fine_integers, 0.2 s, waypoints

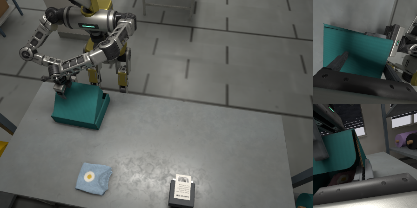R 413 -149 125, 99 -5 12, -5 -100 1, 4. L 426 -86 171, -19 -13 -97, -98 8 18, 95. Base. Camera 1108 530 1207, -53 -7 -84, -14 99 0
41347,-14945,12473,20544,-443,23147,383,42553,-8619,17104,19874,-21314,-561,9509,0,0,0

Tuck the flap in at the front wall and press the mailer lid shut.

41359,-14962,12476,20695,-391,23128,1983,42526,-8647,16831,19876,-21300,-587,9480,0,4,0
